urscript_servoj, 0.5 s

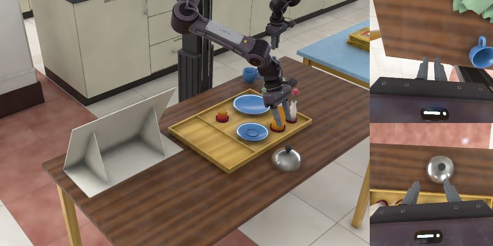R joints 26 59 -47 86 -43 -31 93, 531 -376 156, 41 -5 -91, -11 -99 1, 52. L joints -3 57 -44 125 -76 -57 119, 207 226 145, 0 8 -100, -23 -97 -8, 12. Torso joints 926. Base. Camera 1028 -1697 1062, -48 68 -56, 82 58 -1
servoj([0.4460, 1.0261, -0.8201, 1.5041, -0.7429, -0.5475, 1.6270]) # right
rq_move(134) # right
servoj([-0.0583, 0.9946, -0.7675, 2.1794, -1.3203, -0.9919, 2.0686]) # left
rq_move(226) # left
set_torso([0.926])
set_base([0.000, 0.000, 0.0000])

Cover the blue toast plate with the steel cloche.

servoj([0.6355, 0.8620, -0.8396, 1.0855, -0.9014, -0.4289, 1.4233]) # right
servoj([-0.0614, 0.9972, -0.7682, 2.1827, -1.3162, -0.9937, 2.0680]) # left
set_base([0.000, 0.000, 0.0003])
